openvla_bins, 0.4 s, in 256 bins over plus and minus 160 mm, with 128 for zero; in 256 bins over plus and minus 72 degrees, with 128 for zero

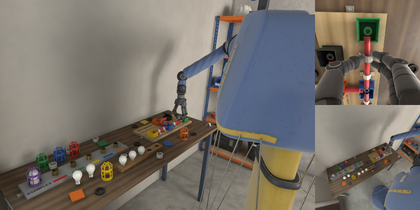R 188 108 1818, -4 95 32, 74 24 -63, 18, tips 0 -20 176, 15 21 178, -15 20 178. Base. Camera 744, 5 -95 -32

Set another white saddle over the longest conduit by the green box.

127 130 129 129 128 127 5 128 128 128 128 128 128 128 128 128 128 128 128
